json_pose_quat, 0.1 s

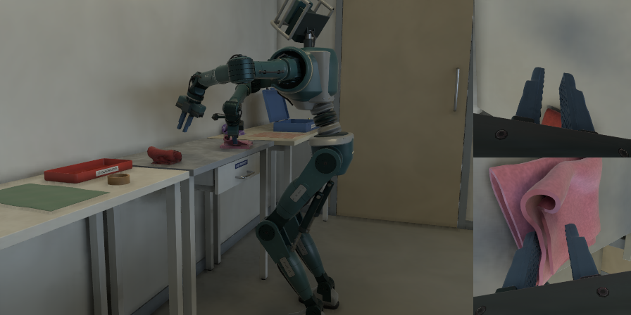R 359 32 826, 19 -67 -71, 21 -68 70, 28. L 458 352 900, 43 -1 -90, -90 1 -43, 18. Base. Camera -431 1903 1048, 38 -91 -15, -92 -39 0
{"right": {"position": [0.359, 0.032, 0.826], "rotation": [0.376, 0.916, 0.134, 0.051], "gripper": 0.028}, "left": {"position": [0.458, 0.352, 0.900], "rotation": [0.154, -0.687, 0.693, -0.158], "gripper": 0.018}, "base": [0.000, 0.000, 0.000]}

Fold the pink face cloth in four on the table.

{"right": {"position": [0.356, 0.045, 0.847], "rotation": [0.266, 0.953, 0.142, 0.032]}, "left": {"position": [0.458, 0.352, 0.901]}}
